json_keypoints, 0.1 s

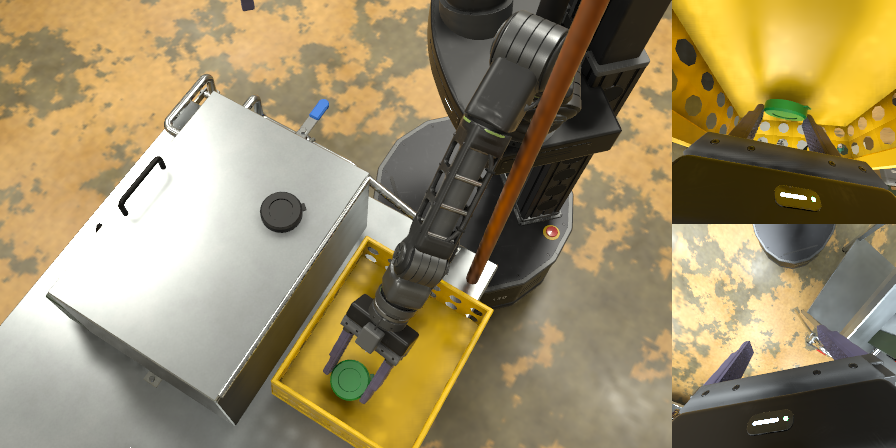R 549 -198 1068, 0 0 -100, 0 100 0, 110. L 524 595 958, 52 40 -76, -61 79 0, 66. Camera 593 862 2167, -8 -41 -91, -97 23 -1
{"right": {"points": [548.7, -197.7, 1187.6, 548.6, -262.8, 1067.7, 548.6, -132.8, 1067.5]}, "left": {"points": [462.5, 547.3, 1048.4, 498.1, 629.5, 957.8, 550.9, 561.5, 957.7]}}

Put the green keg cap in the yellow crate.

{"right": {"points": [548.7, -197.9, 1187.5, 548.6, -262.9, 1067.6, 548.6, -132.9, 1067.5]}, "left": {"points": [462.4, 546.6, 1046.1, 493.1, 635.0, 955.3, 555.7, 554.2, 955.2]}}
